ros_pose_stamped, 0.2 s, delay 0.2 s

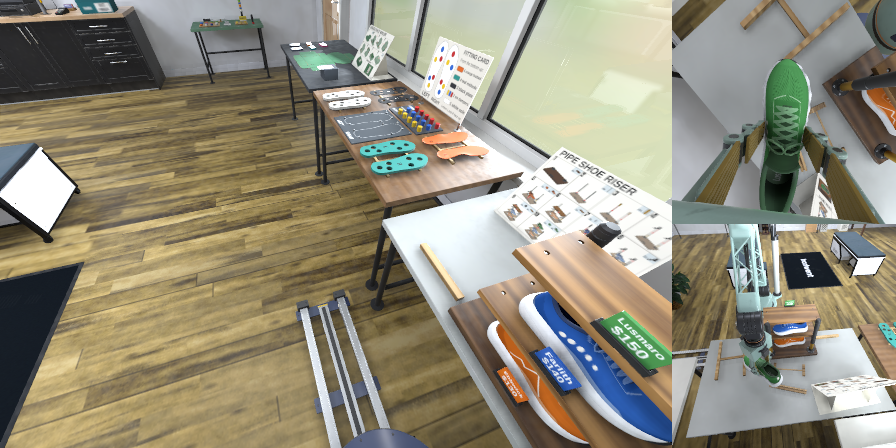R 585 -402 288, 1 -2 -100, -17 98 -2, 75. Base. Head 37 48. Camera 43 258 731, 53 41 -74, 61 -80 0
pose: {position: {x: 0.5854, y: -0.4016, z: 0.2875}, orientation: {x: -0.087, y: 0.996, z: -0.010, w: 0.006}}
gripper: {position: 0.0750}
base: {forward: 0.0000, left: 0.0000, turn_left: 0.000}
head: {pan: 0.651, tilt: 0.836}

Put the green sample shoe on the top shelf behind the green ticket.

pose: {position: {x: 0.5720, y: -0.3368, z: 0.3639}, orientation: {x: -0.234, y: 0.972, z: -0.002, w: 0.001}}
gripper: {position: 0.0654}
base: {forward: -0.0001, left: 0.0001, turn_left: 0.000}
head: {pan: 0.649, tilt: 0.837}
